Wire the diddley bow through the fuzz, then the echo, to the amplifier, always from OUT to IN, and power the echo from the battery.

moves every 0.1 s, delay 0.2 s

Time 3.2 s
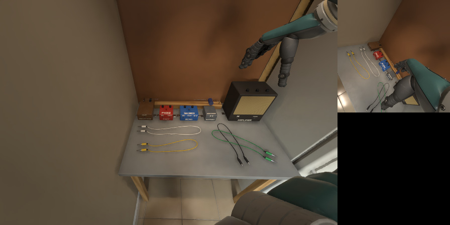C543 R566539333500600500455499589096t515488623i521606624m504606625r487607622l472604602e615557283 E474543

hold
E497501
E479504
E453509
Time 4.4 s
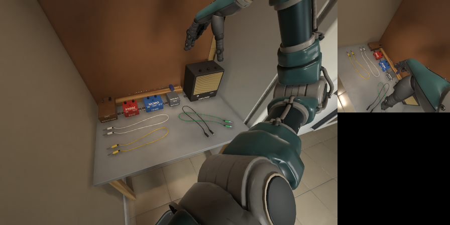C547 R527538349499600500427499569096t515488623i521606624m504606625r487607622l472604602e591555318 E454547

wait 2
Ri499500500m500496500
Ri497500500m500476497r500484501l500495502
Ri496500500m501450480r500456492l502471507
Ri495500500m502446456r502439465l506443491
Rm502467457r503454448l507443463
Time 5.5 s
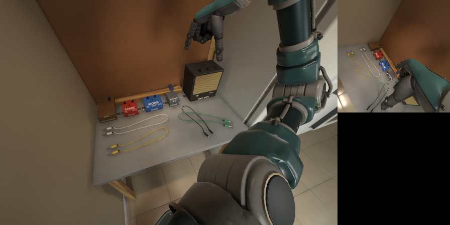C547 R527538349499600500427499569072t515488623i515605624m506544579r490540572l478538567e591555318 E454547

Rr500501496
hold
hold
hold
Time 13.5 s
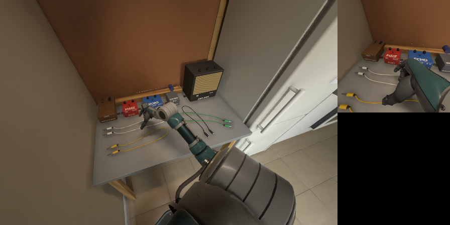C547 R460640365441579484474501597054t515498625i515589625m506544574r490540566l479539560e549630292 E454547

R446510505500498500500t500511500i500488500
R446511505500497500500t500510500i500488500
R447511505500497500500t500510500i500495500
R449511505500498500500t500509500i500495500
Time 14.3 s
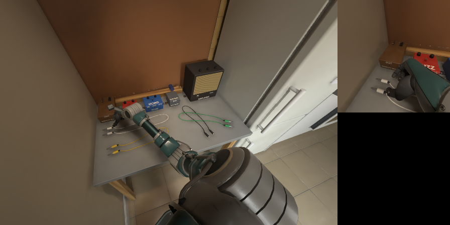C547 R418651369443579477466503594018t515523625i515568626m506543574r490540566l479539560e515627302 E454547

R500508499t501516496i502488496m500500498r500500498l500501498
Rt500501500i500503500m500501500r501500500l500500501
R501499498500499500500t500503500i500498500m500500499l501500500
Rt499492502i498510503m500500501r500500501l500500501
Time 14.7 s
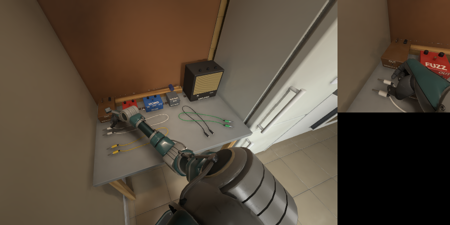C547 R414656369443579476465503594006t515531623i516560623m506543574r490540565l479539559e512626302 E454547

R500499499
R499500499i499505501
R494505500501501500500
R490511501
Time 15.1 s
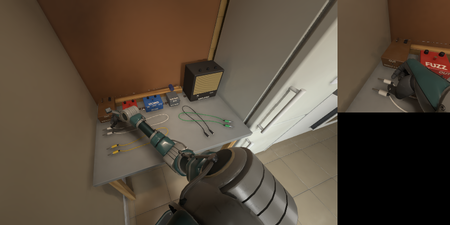C547 R414656369443579476464503593010t515529624i515565625m506544574r490540566l479539559e512626302 E454547

R488515500e492494506
R489515500500501500500e496493510
R494513501
R497511500
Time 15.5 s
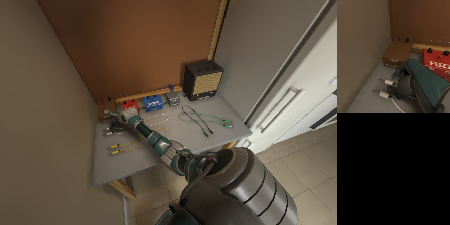C547 R410661370443579476465503594012t515528624i515566625m506544574r490540566l478539559e509625303 E454547

R499509499
R499507498
R500504498
hold
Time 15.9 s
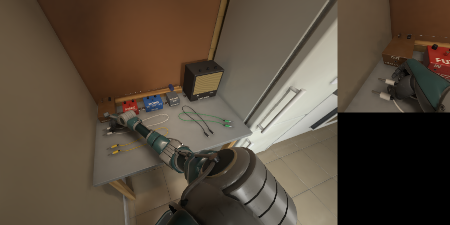C547 R409666370443579477466503594012t515528624i515566625m506544574r490540566l478539559e508623304 E454547

hold
Rt500505500i500496500
hold
Ri500496500
Rt500504500i500495500
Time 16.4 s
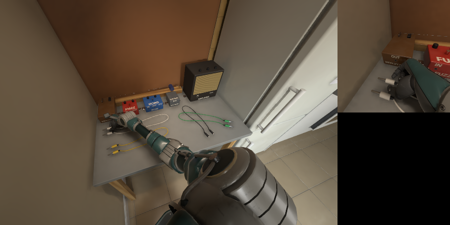C547 R408666370442579477466502594011t515528624i515565625m506544574r490540566l478539559e508623304 E454547

Ri500495500
Rt500503500i500494500
hold
Rt500506498i501492497
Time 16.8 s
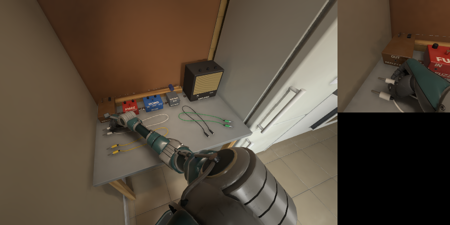C547 R408666370442579477466502594004t515534624i516561626m506544574r490540566l478539559e508623304 E454547

Rt501513496i502486495m500500497r500500497l501500497
Rt502518493i503482492
Ri503483493m500500497r500500497
Rt501518493i503482493m500500497r500500497l501500498
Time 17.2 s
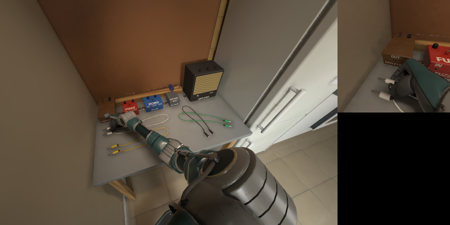C547 R408666370442579477466502594002t515535624i516558625m506544573r490540565l479539559e508623304 E454547

Rm500500497l501501498
Rm500500497r500500497l500500498
Rt502518494m500500497r500500497l500500498
R500499498
R500494498m500500497r500501497l500501498
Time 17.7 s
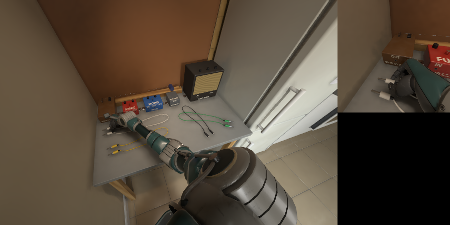C547 R408666370443579477466502594000t515536624i516558625m506544568r490540561l479540555e508623304 E454547

R500490498499502499500t502515495i503485494m500500497l500501498
R501490498499505499500t501509497i502490497e501500501
R500493497497509499500t501507498i502492498m500501498r499501499l500501499e501500500
R501496497496513499500e499501498
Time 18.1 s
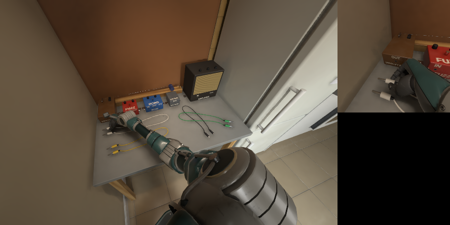C547 R409665370443579477467503594001t515536624i516558625m506544565r490541557l479540552e508623304 E454547

R500496496495516499500i501491497r500502499e497501496
R500497495494517499500e496501496
R500497496494518500500e495500497
R501497496494518500500e494500498
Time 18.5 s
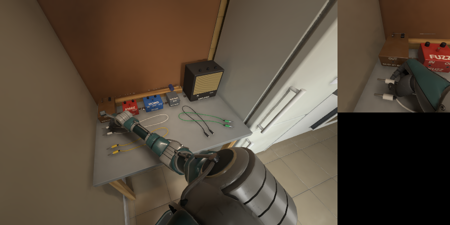C547 R409663369441579483483509598002t515535624i517558626m507545563r490542556l478541551e508624303 E454547

R501497496494518500500e494499499
R500497496493518501500e493498500
R500497496493518501500e492497501
R500497496494518501500e492496502
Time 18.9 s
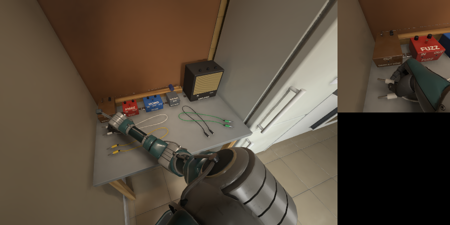C547 R409662369437578492509518598002t515535624i516558626m507545563r490543556l478541551e507625301 E454547

R500496496494518502500e493495503
R500497496494518502500e492495503
R500497495494518503500e492495503
R500497495495518503500t502509497i501492497r499500500e492495504
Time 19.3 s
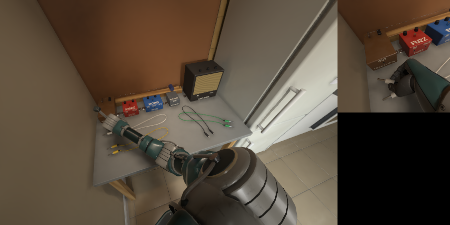C547 R409661368435576501533527590002t515535624i516558626m507545563r490543556l478541551e504624302 E454547

R500497496495518503500e492494504
R500498496495518503500e490495502
R500497496495518504500e487496497
R500496495495518505500e486498493
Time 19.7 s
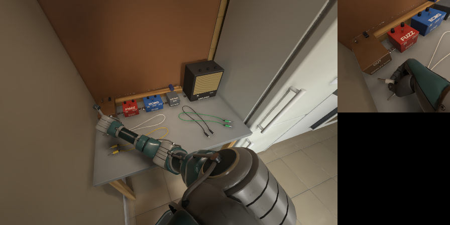C547 R409660367433573513554536576002t515535624i516558626m507545563r490543556l478541551e501622303 E454547

R500497495496518505500e485498492
R499498496496518505500
R499498498497518505500
R498499499497518505500
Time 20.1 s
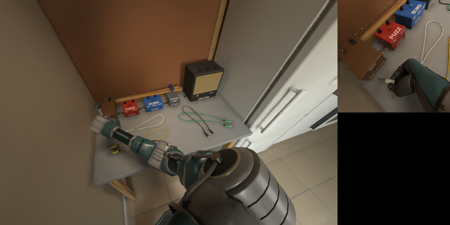C547 R409659366433570525569545557002t515535624i516559626m507545563r490543556l478541551e496621300 E454547

R498500501497517505500
R498501503498514504500
R499501503499511503500
R499500502500507503500
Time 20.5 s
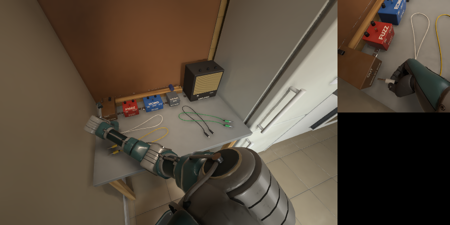C547 R408659367436567538577552536002t515535624i516559626m507545563r490543556l478541551e490619297 E454547

R499500500499504502500
hold
hold
hold
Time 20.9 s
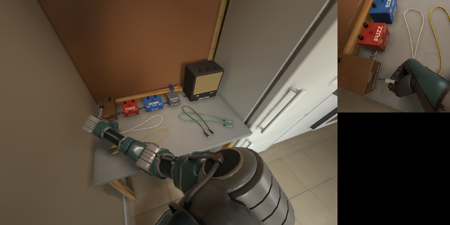C547 R408659368439565544579556526002t515535624i516559626m507545563r490543556l478541551e487618297 E454547

R499499503498502499500
R497499507497504499500
R496498507497504499500
R497499505497503499500
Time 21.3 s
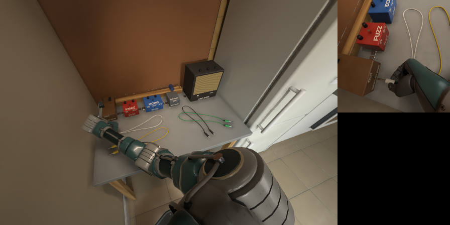C547 R408659369440566544579556524002t515535624i516559626m507545563r490543556l478541551e486617297 E454547

R498498505
R498498505
R499499504
R499499504
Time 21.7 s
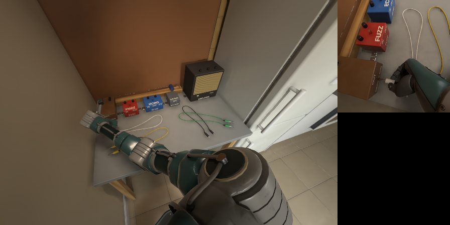C547 R406659372442569544581556519002t515535624i516559626m507545563r490543556l478541551e482612300 E454547

hold
hold
hold
R500499501t503513496i501488496
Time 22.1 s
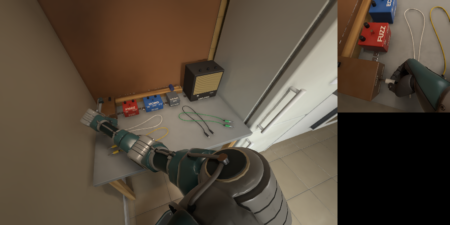C547 R406659374442569544581556519002t515535624i516559626m507545563r490543556l478541551e481610301 E454547

R499499503t503516494i502484494
R498498505
R498498504
R498498504t504516495
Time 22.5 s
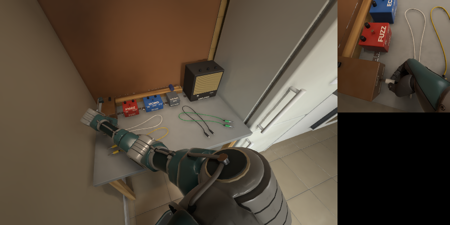C547 R406659375442569544581556519001t515535624i516558625m507545563r490543556l478541551e480609301 E454547

R498498505t505519493i504480492
R499498505t505522491i504477490
Rt503518493i502481492
Rt499502499i498497499
